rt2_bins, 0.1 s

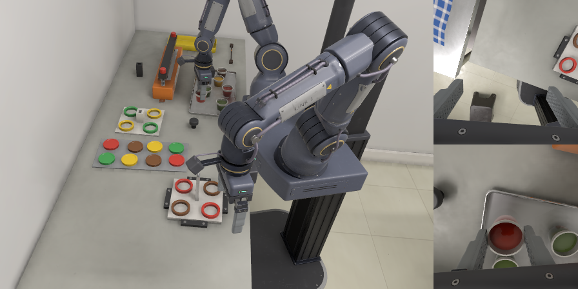R 254 -372 81, 1 1 -100, -1 -100 -1, 46. L 371 398 302, 0 0 -100, 0 -100 0, 110. Base. Camera 587 934 962, -23 -73 -65, -97 24 8

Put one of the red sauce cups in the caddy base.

0 134 146 129 128 128 125 152 128 128 128 128 128 128 0 128 128 128
